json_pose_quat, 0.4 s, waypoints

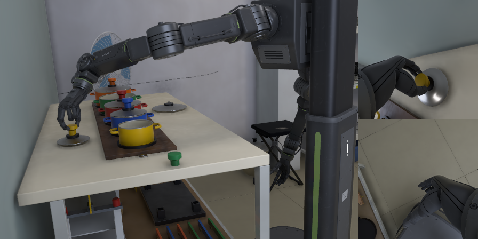R 276 -276 441, 27 72 -64, 10 -68 -73, 81, tips 13 -10 103, 18 89 104, 3 90 105, -11 90 102, -24 88 86. L 441 681 907, -1 0 -100, 18 -98 0, 29, tips 13 -18 104, 20 -60 105, 5 -60 105, -8 -33 53, -17 -33 48. Base. Camera -590 1228 1177, 69 -69 -24, -72 -70 -6
{"right": {"position": [0.276, -0.276, 0.441], "rotation": [0.402, -0.904, 0.010, -0.143], "gripper": 0.081, "thumb": [0.013, -0.010, 0.103], "index": [0.018, 0.089, 0.104], "middle": [0.003, 0.090, 0.105], "ring": [-0.011, 0.090, 0.102], "little": [-0.024, 0.088, 0.086]}, "left": {"position": [0.441, 0.681, 0.907], "rotation": [0.002, -0.996, -0.088, 0.003], "gripper": 0.029, "thumb": [0.013, -0.018, 0.104], "index": [0.020, -0.060, 0.105], "middle": [0.005, -0.060, 0.105], "ring": [-0.008, -0.033, 0.053], "little": [-0.017, -0.033, 0.048]}, "base": [0.000, 0.000, 0.000]}

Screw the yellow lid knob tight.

{"right": {"position": [0.276, -0.276, 0.442], "rotation": [0.402, -0.904, 0.010, -0.144]}, "left": {"position": [0.441, 0.681, 0.905], "rotation": [-0.004, -0.989, 0.145, 0.001], "gripper": 0.014, "thumb": [0.014, -0.036, 0.100], "index": [0.019, -0.052, 0.103], "middle": [0.005, -0.051, 0.103], "ring": [-0.008, -0.033, 0.050], "little": [-0.017, -0.033, 0.046]}}
